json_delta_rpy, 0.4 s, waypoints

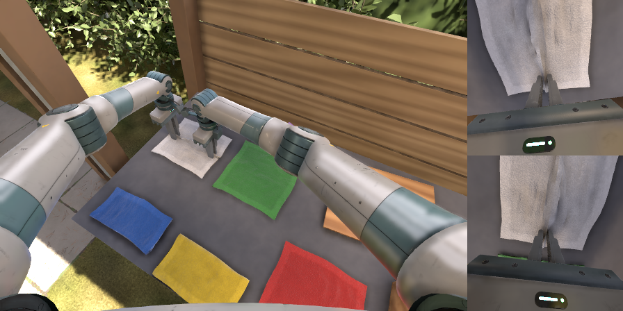R 668 85 16, 0 0 -100, 87 -50 0, 11. L 763 246 16, 0 0 -100, -87 50 0, 13. Base. Head 0 54. Camera 129 1 756, 58 0 -81, 0 -100 0

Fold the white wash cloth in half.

{"right": {"position": {"x": -2.0, "y": 1.3, "z": -3.2}, "rotation": {"roll": -0.1, "pitch": 0.1, "yaw": 0.0}, "grip": 0.04}, "left": {"position": {"x": -2.5, "y": 2.0, "z": -3.7}, "rotation": {"roll": -0.1, "pitch": 0.1, "yaw": 0.1}, "grip": 0.04}, "base": {"forward": -0.2, "left": 0.2, "turn_left": 0.0}, "head": {"pan": -0.1, "tilt": 0.0}}
